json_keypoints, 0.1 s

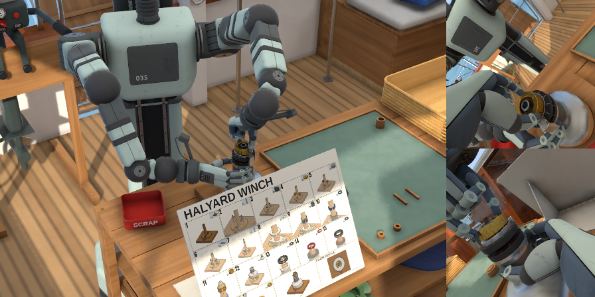R 497 183 122, -38 92 -7, 92 38 1, 45, tips 12 11 104, 18 68 105, 3 69 105, -11 70 102. L 497 188 187, 0 0 -100, 94 34 0, 21, tips 14 -17 104, 14 -65 105, 5 -37 59, -8 -34 52. Base. Camera 1838 -142 1172, -79 16 -59, 20 98 0
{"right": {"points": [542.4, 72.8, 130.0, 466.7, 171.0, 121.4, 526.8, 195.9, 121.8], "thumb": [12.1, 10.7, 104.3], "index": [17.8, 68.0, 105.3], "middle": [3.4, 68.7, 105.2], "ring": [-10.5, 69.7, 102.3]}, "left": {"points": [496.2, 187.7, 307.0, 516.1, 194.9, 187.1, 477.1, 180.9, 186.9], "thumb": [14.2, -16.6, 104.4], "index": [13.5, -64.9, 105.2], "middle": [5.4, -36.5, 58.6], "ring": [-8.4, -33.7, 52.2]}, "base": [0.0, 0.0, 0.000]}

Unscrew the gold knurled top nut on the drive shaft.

{"right": {"points": [542.6, 73.3, 129.3, 473.5, 174.3, 121.0, 520.0, 193.6, 121.3], "thumb": [14.1, 48.7, 92.2], "index": [16.7, 45.4, 100.4], "middle": [3.2, 55.2, 102.1], "ring": [-10.0, 63.3, 101.9]}, "left": {"points": [497.4, 185.9, 306.4, 506.9, 195.3, 186.4, 488.2, 176.1, 186.4], "thumb": [15.5, -51.3, 91.2], "index": [17.9, -27.7, 90.6], "middle": [5.4, -36.5, 56.8], "ring": [-8.4, -33.8, 50.2]}, "base": [0.1, -0.1, 0.000]}
